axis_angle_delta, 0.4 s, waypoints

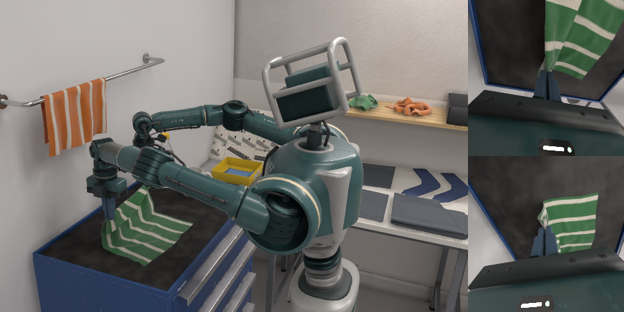R 600 -105 293, -1 0 -100, -100 0 1, 2. L 602 100 272, -2 1 -100, -100 1 2, 3. Base. Camera -194 1126 973, 34 -86 -37, -93 -37 2

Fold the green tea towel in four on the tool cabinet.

right position: -2.2 0.3 -1.3; rotation: 0.01 1.00 0.00 4.3; gripper: 0.0
left position: -1.7 0.2 -1.1; rotation: -0.02 1.00 0.00 4.4; gripper: 0.5
base: 0.0 0.0 0.0
